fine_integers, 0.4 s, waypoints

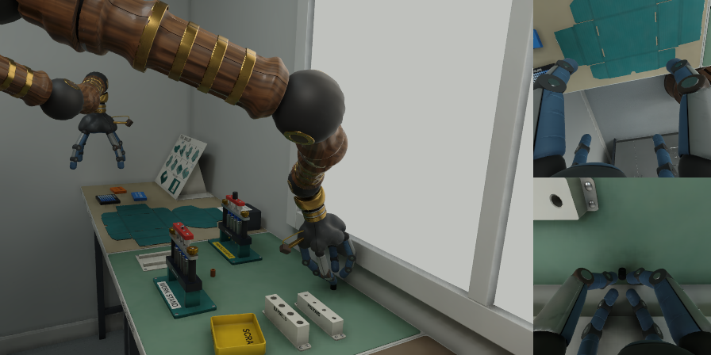R 783 -495 49, 32 -22 -92, 93 22 28, 29, tips 0 -24 179, 24 0 179, 0 24 179, -24 0 179. L 823 446 240, 0 0 -100, 0 -100 0, 195, tips 0 110 179, 110 0 179, 0 -110 179, -110 0 179. Camera -233 -817 520, 87 46 -20, 47 -88 4
78293,-49482,4887,17411,21164,527,2906,0,-2448,17929,2414,15,17898,-11,2418,17874,-2376,8,17895,82318,44604,23989,-31398,4,28,19540,0,10970,17886,10982,0,17879,-2,-10982,17879,-10984,-1,17878

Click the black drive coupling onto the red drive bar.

78291,-49487,3687,17340,21271,542,3021,0,-2440,17933,2462,29,17935,-7,2397,17939,-2404,-20,17942,82321,44656,23955,-31406,5,15,19540,0,10970,17886,10982,0,17879,-2,-10982,17879,-10984,-1,17878
